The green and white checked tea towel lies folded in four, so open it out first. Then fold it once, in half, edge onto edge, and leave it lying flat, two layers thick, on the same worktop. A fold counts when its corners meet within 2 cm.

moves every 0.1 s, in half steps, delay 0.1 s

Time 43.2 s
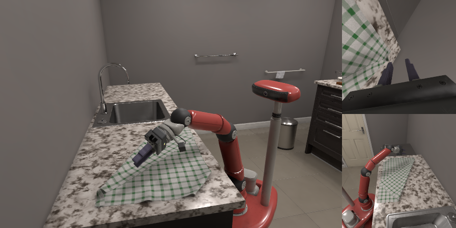C519 R472596406434548442499422437037e566608494

R547502510485522462500
R547502510484522460500
R549502509482522461500
R549502509482522461500
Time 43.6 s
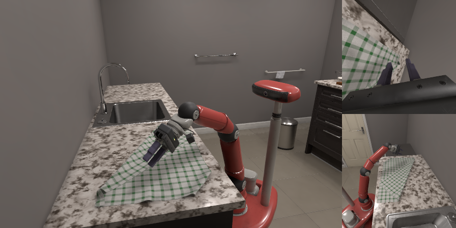C519 R481597407439558446471420447037e568608493

R549502509485522462503
R547502510485522462500
R546502509483522463500
R546504509483522463500
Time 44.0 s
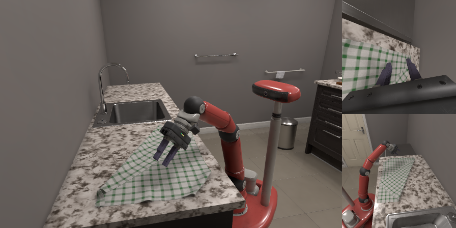C519 R491597409448567448442427463040e569608493

R544506510486524464500
R544510510490528466500
R543514511492532469500
R543516511492536469500
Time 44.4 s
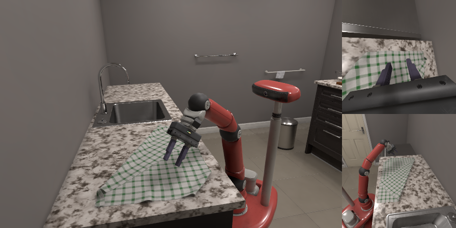C519 R502600410456576451418444486040e571607493

R540516510494536468503
R539518508495536470500
R539518508495536470500
R540516510492534469500
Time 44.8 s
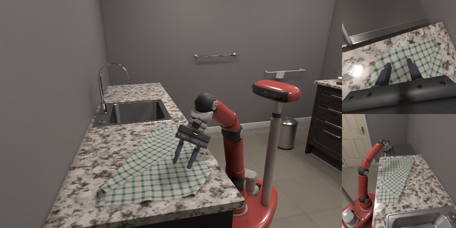C519 R510604412462583459408463511043e573607493

R540516510492534469500
R540518510494536468500
R540518510495536470500
R538516511495534470500
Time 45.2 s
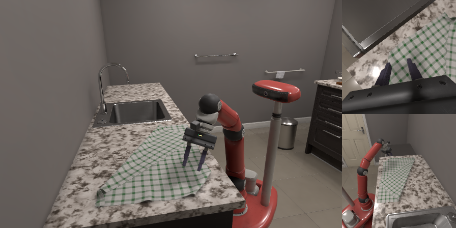C519 R519608413471589464408485537043e575607494

R538514511493532471500
R523510506495522482500
hold
R499498503
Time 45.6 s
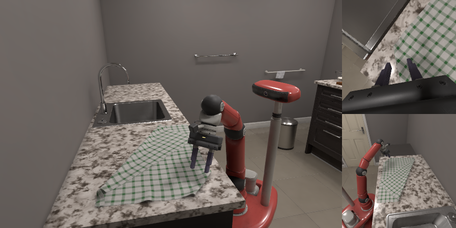C519 R524610415477591465414498551043e576606495

hold
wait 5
R505518504513502494496
R509538506527504490491
R510552505535504487500
